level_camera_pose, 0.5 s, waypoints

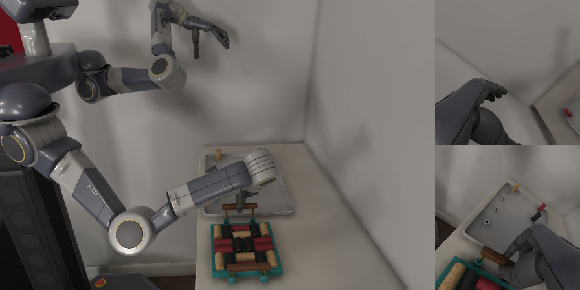R 49 535 680, -9 99 5, -3 -6 100, 1, tips 15 35 124, 16 58 125, 7 45 63, -10 43 56, -22 42 51. L -27 184 1131, 31 95 10, -95 30 8, 96, tips 15 12 123, 21 -106 124, 4 -106 125, -13 -107 122, -28 -104 102. Base. Camera 1471, -1 45 89, 100 2 0
R512634420491599505497494600001t500500500i500500500m500500500r500500500l500500500 L493546533531595510405530508096t500500500i500500500m500500500r500500500l500500500 B500500500

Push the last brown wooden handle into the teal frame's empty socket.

R513637420491600504498496600000t502520493i504478491r499500499l501499500
